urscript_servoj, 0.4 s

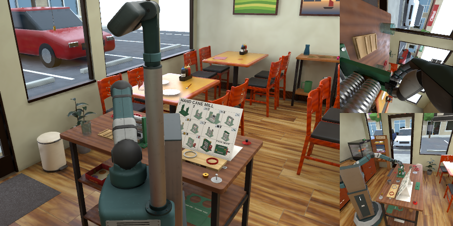R joints 80 56 66 -8 -66, 172 -815 198, -44 -70 -56, 83 -55 4, 21, tips 16 28 124, 25 64 126, 6 64 125. Torso joints 691. Base. Camera -109 1013 878, 0 -93 -36, -100 0 -2
servoj([1.4046, 0.9820, 1.1546, -0.1323, -1.1495])
rq_move(200)
set_thumb([0.016, 0.028, 0.124])
set_index([0.025, 0.064, 0.126])
set_middle([0.006, 0.064, 0.125])
set_torso([0.691])
set_base([0.000, 0.000, 0.0000])

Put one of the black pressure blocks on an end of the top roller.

servoj([1.4063, 1.0064, 1.1483, -0.1809, -1.0957])
rq_move(239)
set_thumb([0.019, 0.051, 0.116])
set_index([0.023, 0.052, 0.122])
set_middle([0.006, 0.054, 0.121])
set_base([0.000, 0.000, 0.0005])
